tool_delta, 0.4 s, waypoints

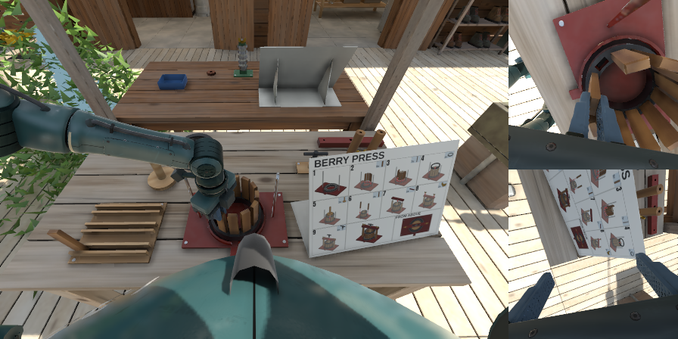R 459 239 230, -1 94 35, -7 -35 93, 110. L -91 495 282, 0 100 0, 49 0 87, 11. Base. Head 0 49. Camera 632, 0 75 66, 100 0 0

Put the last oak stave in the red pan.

R500500500 L500500500500500500518 B500500500
